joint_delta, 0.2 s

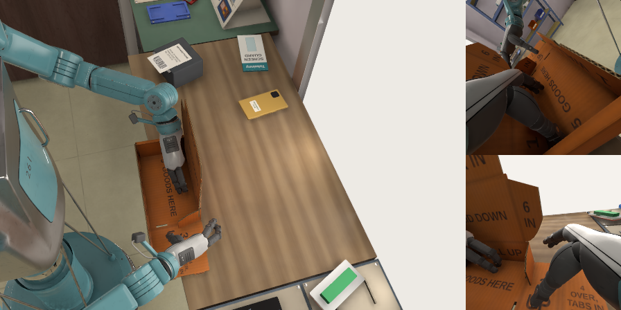R joints -6 25 -18 107 43 -28 35, 424 -123 843, 18 76 -62, 98 -17 8, 96, tips -3 -12 120, 21 104 125, 4 106 125. L joints 30 21 -42 90 59 -68 -60, 428 55 814, 14 -3 -99, 5 100 -2, 96, tips 15 10 124, 21 -102 126, 4 -102 125. Torso joints 356. Base. Camera 330 -554 1883, 21 49 -84, 95 -29 6

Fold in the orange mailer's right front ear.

R461554545623468410527500t515499503i500502500m500500500 L499497498481500505489486t500493502i500503501m499501501 T499 B500500500
